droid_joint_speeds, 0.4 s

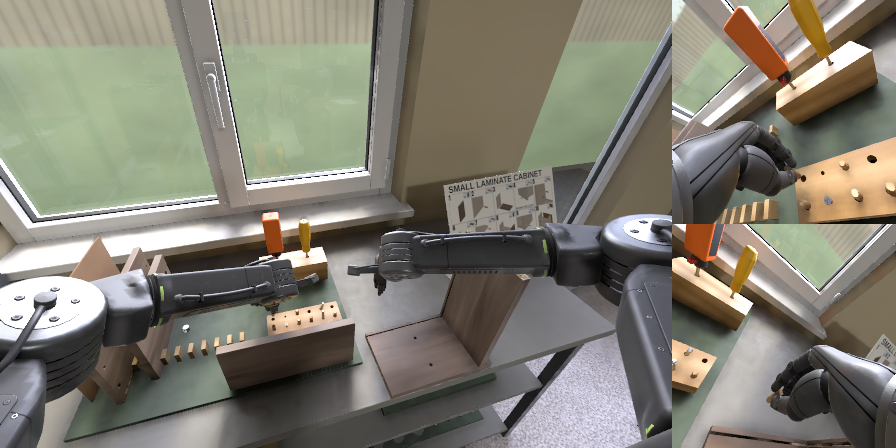R joints 95 54 -111 110 48 -68 90, 553 -246 887, 1 0 -100, 94 -34 1, 1, tips 12 31 104, 20 46 105, 5 44 106, -8 34 54, -18 33 49. L joints 89 5 -116 71 57 -67 102, 615 1 822, 0 0 -100, -94 -35 0, 1, tips 13 -32 104, 20 -46 105, 5 -46 105, -8 -35 49, -18 -34 45. Torso joints 680. Base. Head -16 34. Camera 140 -26 1369, 80 -22 -56, -27 -96 0

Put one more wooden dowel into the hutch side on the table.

[-0.01, 0.00, 0.00, 0.00, -0.01, 0.00, 0.00, 1.00, 0.000, 0.000, 0.000, 0.000, 0.000, 0.000, 0.000, 0.000, 0.000, 0.000, 0.000, 0.000, 0.000, 0.000, 0.000, 0.10, 0.01, -0.02, 0.05, 0.09, -0.01, -0.01, 1.00, 0.000, 0.003, 0.002, 0.002, -0.002, 0.003, 0.000, 0.000, 0.000, 0.000, 0.003, 0.005, 0.002, 0.000, 0.005, 0.003, 0.000, 0.000, 0.000, 0.00, 0.00]
